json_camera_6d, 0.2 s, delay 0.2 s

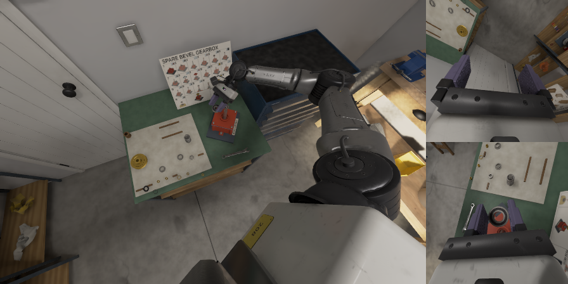R 13 -168 663, -55 71 43, -67 -69 28, 40. L -510 170 142, 0 37 93, -71 66 -26, 94. Base. Head -45 68. Camera 1628, 0 -37 -93
{"right": {"position": [0.013, -0.168, 0.663], "rotation": [-0.492, 0.138, -0.860, -0.674, -0.686, 0.275], "gripper": 0.040}, "left": {"position": [-0.510, 0.170, 0.142], "rotation": [0.706, 0.657, -0.264, -0.708, 0.656, -0.263], "gripper": 0.094}, "base": [0.000, 0.000, 0.000], "head": [-0.784, 1.187]}

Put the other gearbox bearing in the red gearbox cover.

{"right": {"position": [0.062, -0.199, 0.679], "rotation": [-0.475, 0.157, -0.866, -0.704, -0.658, 0.267], "gripper": 0.030}, "left": {"position": [-0.510, 0.170, 0.142], "rotation": [0.707, 0.657, -0.264, -0.708, 0.655, -0.264], "gripper": 0.094}, "base": [0.000, 0.000, 0.000], "head": [-0.784, 1.187]}
